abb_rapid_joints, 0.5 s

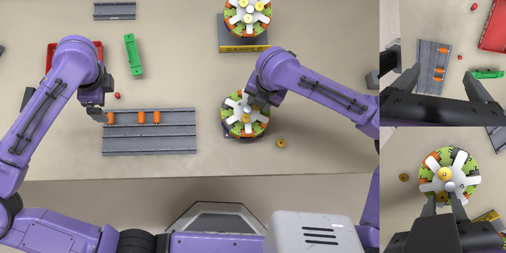R joints 92 25 103 96 -40 -130 -37, 476 -44 99, 0 0 -100, 41 91 0, 35. L joints 145 72 55 107 -24 -129 -7, 438 365 175, 0 0 -100, 100 7 0, 94. Torso joints 581. Base. Camera 142 132 963, 29 1 -96, 5 -100 0
T_ROB_R: MoveAbsJ [91.6,24.9,102.5,95.8,-40.3,-129.7,-37.5], vmax, fine, tool0;
T_ROB_R: g_MoveTo 35.1;
T_ROB_L: MoveAbsJ [144.8,71.9,55.3,106.9,-23.7,-129.0,-7.2], vmax, fine, tool0;
T_ROB_L: g_MoveTo 94.0;
Set_torso [580.9];
Set_base [0.0,0.0,0.0];

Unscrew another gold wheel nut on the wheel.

T_ROB_R: MoveAbsJ [103.8,27.6,89.1,98.4,-38.9,-114.9,17.0], vmax, fine, tool0;
T_ROB_R: g_MoveTo 31.5;
T_ROB_L: MoveAbsJ [144.9,71.9,55.3,106.8,-23.6,-129.1,-7.2], vmax, fine, tool0;
Set_base [0.1,0.0,0.0];
